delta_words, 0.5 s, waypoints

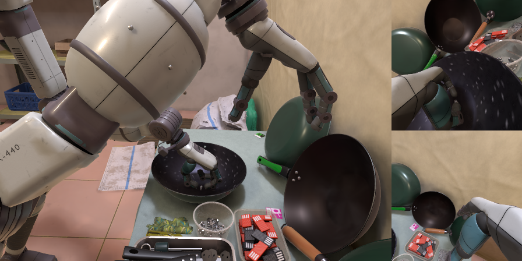R 150 183 439, 0 100 0, 100 0 -7, 119, tips 21 -14 152, 30 130 154, 6 130 155. L 34 560 699, 0 100 1, -100 0 1, 7, tips 24 -38 134, 27 -78 136, 9 -54 92. Camera 575, 1 44 90, 100 -3 0

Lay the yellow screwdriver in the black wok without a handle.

R left 14 down 13 away 6 tipnear 1 ccw 4 tipleft 1 close 10t500508501i500491501m500491500 L up 24 open 9t500508500i498492499m500500501
